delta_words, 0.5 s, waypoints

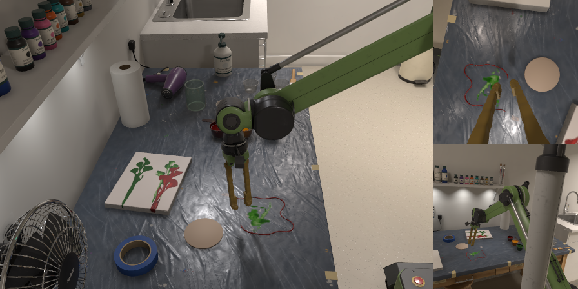R 24 802 803, 7 98 -20, -94 0 -33, 22. Camera 881, -3 60 80, 100 5 0

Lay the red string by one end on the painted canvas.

R right 1 down 59 near 24 tipaway 9 tipleft 3
